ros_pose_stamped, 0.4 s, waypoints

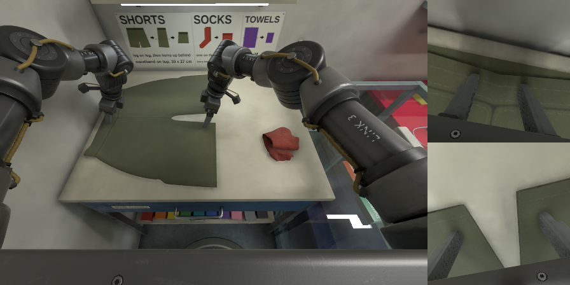R 655 33 156, 0 31 -95, -100 1 0, 100. L 652 431 157, 1 43 -90, 100 -1 0, 51. Base. Head 0 54. Camera 121 -1 704, 58 0 -81, 0 -100 0
right_pose: {position: {x: 0.6546, y: 0.0331, z: 0.1557}, orientation: {x: -0.697, y: 0.700, z: 0.109, w: 0.111}}
right_gripper: {position: 0.1001}
left_pose: {position: {x: 0.6519, y: 0.4314, z: 0.1569}, orientation: {x: -0.694, y: -0.687, z: -0.156, w: 0.153}}
left_gripper: {position: 0.0508}
base: {forward: 0.0000, left: 0.0000, turn_left: 0.000}
head: {pan: 0.001, tilt: 0.951}

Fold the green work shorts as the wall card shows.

right_pose: {position: {x: 0.6550, y: 0.0339, z: 0.1527}, orientation: {x: -0.696, y: 0.701, z: 0.108, w: 0.111}}
right_gripper: {position: 0.0841}
left_pose: {position: {x: 0.6521, y: 0.4331, z: 0.1532}, orientation: {x: -0.695, y: -0.686, z: -0.155, w: 0.153}}
left_gripper: {position: 0.0356}
base: {forward: -0.0003, left: 0.0000, turn_left: 0.000}
head: {pan: 0.013, tilt: 0.946}
